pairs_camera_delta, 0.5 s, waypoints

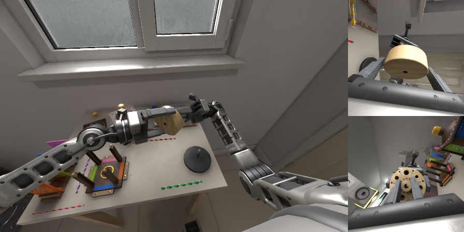R -1 -6 413, -86 11 -50, -42 40 81, 25. L -21 20 388, 91 -17 39, 22 -59 -78, 110. Base. Camera 473, 0 -73 -68

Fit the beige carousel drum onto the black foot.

R: position x=+25 y=-14 z=+1 rotation rx=+9.7 ry=+2.0 rz=-5.2 grip=-25 | L: position x=-60 y=+6 z=-21 rotation rx=-1.2 ry=-6.5 rz=+2.3
